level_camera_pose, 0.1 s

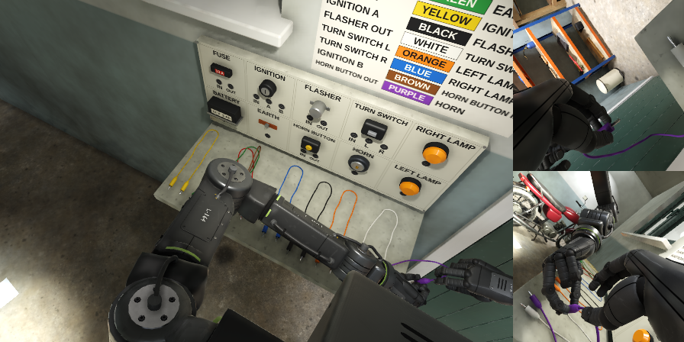R 384 703 177, -40 86 31, -80 -49 34, 21, tips 13 23 105, 20 56 106, 5 56 105, -8 34 56, -18 33 50. L 353 758 189, 82 39 42, -32 -30 90, 7, tips 12 -28 105, 21 -47 106, 5 -48 105, -8 -35 47, -18 -35 43. Base. Camera 868, -1 84 54, 100 1 0
R596676294460586531420451534021t500500500i500500500m500500500r500500500l500500500 L588689297582539542468470590007t500500500i500500500m500500500r500500500l500500500 B500500500

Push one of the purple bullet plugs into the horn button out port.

R596677294460586531420451534021 L588689297582540542468471590000t502485494i498507498m500506497r500499500
